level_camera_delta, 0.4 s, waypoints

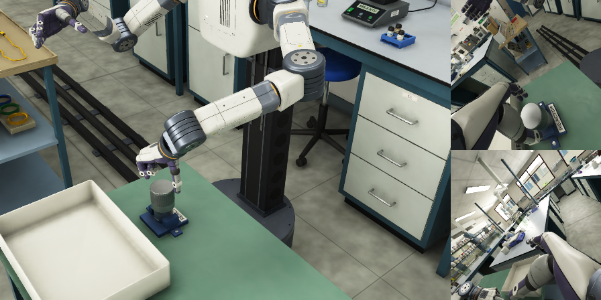R -422 539 1313, 53 15 -83, -83 -7 -55, 96, tips 15 -12 123, 21 106 124, 4 106 125, -13 107 122, -28 104 102. L -135 781 995, 0 100 0, 73 0 -69, 77, tips 21 0 124, 24 -93 125, 5 -91 126, -10 -41 59, -22 -41 53. Camera 1710, 1 57 82, 100 -2 0

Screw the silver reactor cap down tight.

R500500500 L530442541500500500503t495501500i500498500m500497500r500501505l501502505
